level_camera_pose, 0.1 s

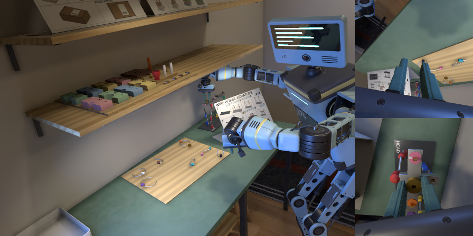R 136 696 1852, 0 100 -2, -93 0 37, 25. L 197 687 1112, 9 84 53, -99 3 13, 22. Base. Camera 916, -5 40 92, 99 12 0
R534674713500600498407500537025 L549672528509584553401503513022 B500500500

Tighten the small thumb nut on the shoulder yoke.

R534674713499600499435500576000 L549672528510584553401503513022
